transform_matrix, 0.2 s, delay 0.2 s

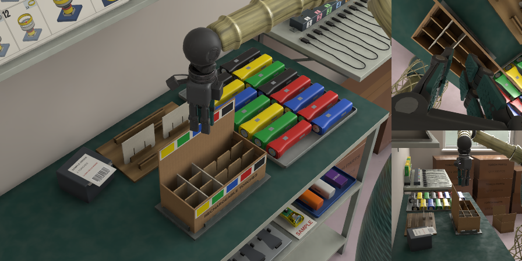R 632 151 1084, -1 0 -100, 50 -86 -1, 22. Base. Camera -190 893 2108, 54 -48 -69, -66 -75 -1
matrix: 0.865 0.502 -0.005 0.632 0.502 -0.865 0.004 0.151 -0.003 -0.006 -1.000 1.084; gripper: 0.022
base: 0.000 0.000 0.000

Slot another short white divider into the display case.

matrix: 0.570 0.822 -0.006 0.734 0.822 -0.570 0.004 0.158 0.000 -0.007 -1.000 1.060
